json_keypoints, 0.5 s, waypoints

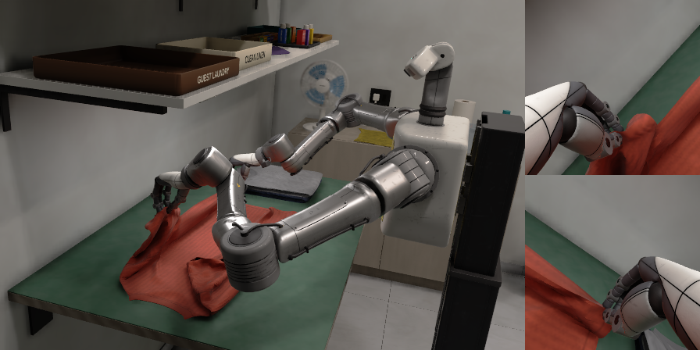R 693 -225 74, 29 0 -96, 96 0 29, 0, tips 18 48 131, 24 63 136, 6 61 135, -11 56 131. L 677 228 154, 27 -5 -96, -92 26 -28, 0, tips 18 -49 132, 26 -62 136, 6 -60 135, -11 -54 131. Base. Camera -5 1339 720, 33 -88 -33, -93 -37 6
{"right": {"points": [657.6, -225.2, 188.2, 683.3, -225.0, 70.6, 702.4, -225.0, 76.4], "thumb": [18.3, 47.7, 131.1], "index": [24.0, 63.2, 135.6], "middle": [6.0, 61.4, 134.6], "ring": [-11.3, 56.4, 131.3]}, "left": {"points": [644.3, 233.0, 269.1, 668.0, 230.2, 151.1, 686.5, 224.9, 156.6], "thumb": [18.4, -48.7, 131.9], "index": [25.8, -62.2, 136.1], "middle": [5.9, -60.0, 135.4], "ring": [-11.1, -54.1, 131.5]}, "base": [0.0, 0.0, 0.000]}

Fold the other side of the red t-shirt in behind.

{"right": {"points": [631.2, -225.6, 179.0, 664.2, -225.1, 63.3, 683.0, -225.1, 70.3], "thumb": [20.3, 69.7, 120.1], "index": [21.7, 43.8, 127.5], "middle": [5.7, 52.9, 130.5], "ring": [-11.4, 56.7, 131.3]}, "left": {"points": [591.3, 234.6, 252.4, 621.2, 230.2, 135.8, 639.7, 226.1, 142.5], "thumb": [20.5, -72.8, 119.7], "index": [21.6, -41.9, 127.0], "middle": [5.7, -50.6, 131.0], "ring": [-11.1, -54.0, 131.5]}, "base": [-0.1, 0.0, 0.000]}
